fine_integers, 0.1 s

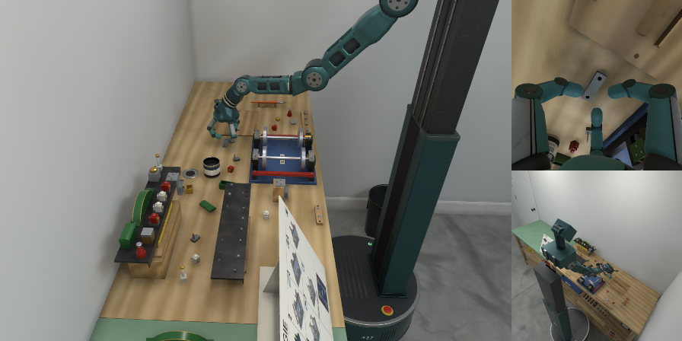R 606 -112 24, 0 0 -100, -100 3 0, 40, tips 0 -31 136, 23 13 136, -24 14 135. Base. Camera 447 1264 854, 3 -81 -58, -100 -4 1
60588,-11227,2383,21920,-22488,9,4011,0,-3091,13636,2318,1338,13551,-2372,1370,13535,0,0,0

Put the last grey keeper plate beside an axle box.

60567,-11225,523,21927,-22491,32,4007,0,-2988,13622,2417,1417,13612,-2387,1344,13514,-1,0,0
